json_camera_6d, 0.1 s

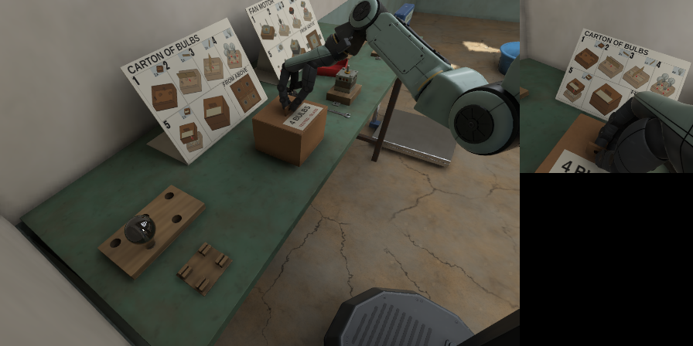R 86 -189 756, -19 84 50, -83 -41 38, 0, tips 20 48 148, 30 66 149, 8 65 149, -13 51 68. Camera 546, -6 -70 -71
{"arm": {"position": [0.086, -0.189, 0.756], "rotation": [-0.527, 0.341, -0.778, -0.828, -0.414, 0.380], "gripper": 0.000, "thumb": [0.020, 0.048, 0.148], "index": [0.030, 0.066, 0.149], "middle": [0.008, 0.065, 0.149], "ring": [-0.013, 0.051, 0.068]}}

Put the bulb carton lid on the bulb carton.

{"arm": {"position": [0.086, -0.188, 0.756], "rotation": [-0.528, 0.341, -0.778, -0.827, -0.413, 0.381], "gripper": 0.000, "thumb": [0.020, 0.047, 0.148], "index": [0.031, 0.067, 0.149], "middle": [0.008, 0.066, 0.149], "ring": [-0.013, 0.051, 0.068]}}
